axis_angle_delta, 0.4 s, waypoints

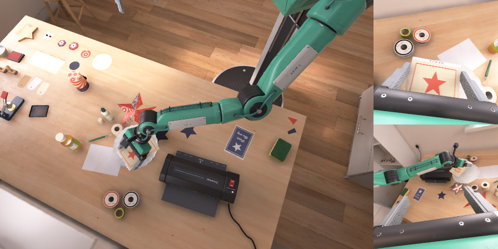R 613 -47 498, 9 86 -51, 94 -24 -24, 110. L 851 328 153, 65 20 -74, 30 -95 0, 99. Camera 671 601 1010, -10 -34 -93, -93 36 -3

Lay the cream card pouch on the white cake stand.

right position: 0.0 0.0 0.0
left position: 1.7 -4.2 -1.7; rotation: 0.01 0.07 -1.00 1.0; gripper: 9.6
